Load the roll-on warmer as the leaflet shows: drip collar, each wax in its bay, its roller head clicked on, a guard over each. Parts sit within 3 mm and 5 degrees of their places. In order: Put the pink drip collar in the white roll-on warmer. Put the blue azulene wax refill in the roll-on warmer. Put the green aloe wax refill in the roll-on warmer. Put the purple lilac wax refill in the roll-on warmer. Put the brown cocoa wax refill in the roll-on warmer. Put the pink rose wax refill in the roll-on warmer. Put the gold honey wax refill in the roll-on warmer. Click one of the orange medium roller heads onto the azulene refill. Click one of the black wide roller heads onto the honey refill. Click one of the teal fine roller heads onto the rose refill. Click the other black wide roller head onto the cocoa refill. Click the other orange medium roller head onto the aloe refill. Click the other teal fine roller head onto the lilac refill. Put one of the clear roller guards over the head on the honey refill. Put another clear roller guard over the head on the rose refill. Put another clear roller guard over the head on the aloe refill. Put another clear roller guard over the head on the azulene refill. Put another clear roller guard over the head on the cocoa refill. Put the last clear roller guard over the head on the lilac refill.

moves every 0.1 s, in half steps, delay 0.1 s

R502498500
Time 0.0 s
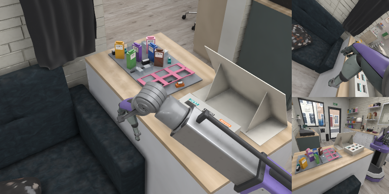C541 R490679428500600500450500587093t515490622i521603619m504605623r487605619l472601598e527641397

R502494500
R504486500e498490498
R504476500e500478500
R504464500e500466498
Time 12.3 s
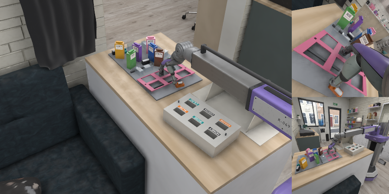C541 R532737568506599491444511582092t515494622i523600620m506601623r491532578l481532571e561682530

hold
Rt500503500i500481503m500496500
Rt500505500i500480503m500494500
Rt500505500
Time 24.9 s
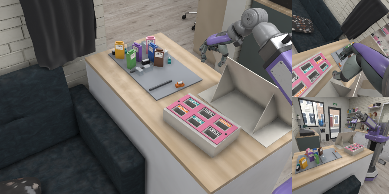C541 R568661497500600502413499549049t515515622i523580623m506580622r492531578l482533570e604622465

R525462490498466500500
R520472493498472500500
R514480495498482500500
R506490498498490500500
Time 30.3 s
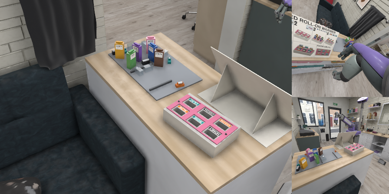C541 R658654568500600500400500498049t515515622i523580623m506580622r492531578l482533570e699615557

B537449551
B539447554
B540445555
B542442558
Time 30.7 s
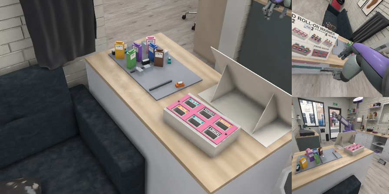C541 R648654576500600500401500485049t515515622i523580623m506580622r492531578l482533570e692615569

B543441559
B545440561
B545439561
B545439561
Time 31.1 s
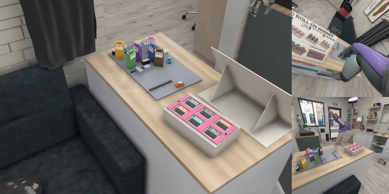C541 R633653583500600500405500468049t515515622i523580623m506580622r492531578l482533570e677615584

B546438563
B546437563
B546437563
B546437563
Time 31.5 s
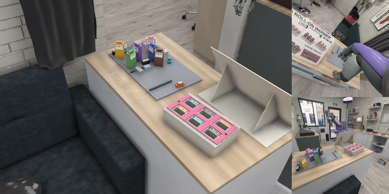C541 R616654589500600500413500451049t515515622i523580623m506580622r492531578l482533570e660615598

B546438563
B546439562
B545439562
B545438562
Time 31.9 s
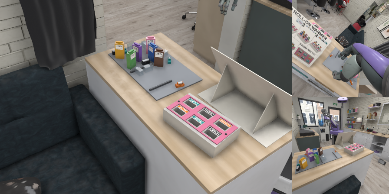C541 R596654591500600500425500434049t515515622i523580623m506580622r492531578l482533570e634615610

B544440560
B543441559
B541444556
B540445555
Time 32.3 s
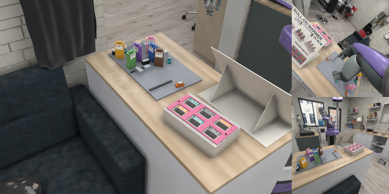C541 R581654591500600500436500423049t515515622i523580623m506580622r492531578l482533570e619615614

B539447553
B537449551
B535451549
B533453547
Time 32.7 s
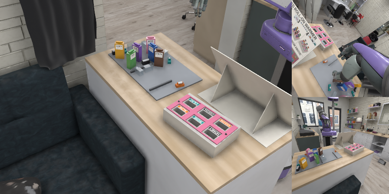C541 R565654586500600500450500413049t515515622i523580623m506580622r492531578l482533570e595615616

B531456544
B530459541
B527462538
B525464535
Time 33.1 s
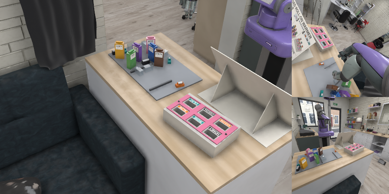C541 R553654582500600500462500408049t515515622i523580623m506580622r492531578l482533570e581615615

B522467532
B521470529
B518474526
B515478522
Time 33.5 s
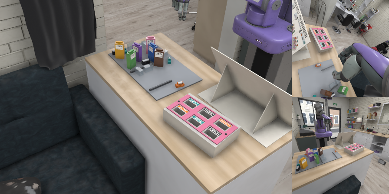C541 R545654578500600500471500404049t515515622i523580623m506580622r492531578l482533570e570615613

B513482518
B511485515
B508488511
B505492508
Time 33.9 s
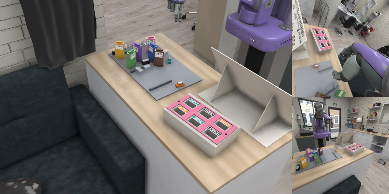C541 R542654575500600500475500403049t515515622i523580623m506580622r492531578l482533570e566615612

B502496504
hold
hold
hold
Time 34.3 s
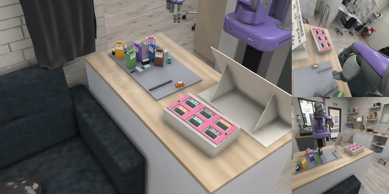C541 R541654574500600500477500403049t515515622i523580623m506580622r492531578l482533570e564615612

hold
R494488506500502500500
R487484513502506500500
R472508526502514500500
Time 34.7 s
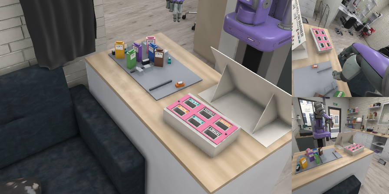C541 R540652575500600500475500403049t515515622i523580623m506580622r492531578l482533570e563613612

R456542535504520498500t500501500i500499500m500499500
R447566544504524498500t499500500i500501500
R445572548506524500500t500504500i500498500m500498500r500500499l501500500
R448576554506526500500t500501500i500499500m500499500r499500500l501500501
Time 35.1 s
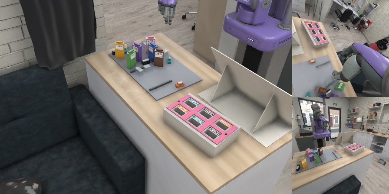C541 R530664583502600503460503408048t515516622i523579623m506579622r492531578l482533570e558622617

R452576554506526498500t500503500i500497500m500497500r499500500
R456578557506528498500t500503500i500499500m500498500r500500499l501500500
R462578559506528498500t500499500i500499500m500500501r501500500l501500500
R468578564506526500500i500499500
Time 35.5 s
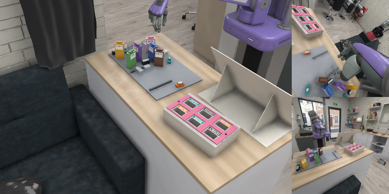C541 R520680595505600506444508418043t515519622i523577623m506577623r491532578l482532570e554634624

R475578566506526500500t500503500i500496500m500497500r500499499
R481578568504528498500t500501500i500499500m500498500r499500500l500500501
R485578569504528496500t500501500
R489572565506524498500
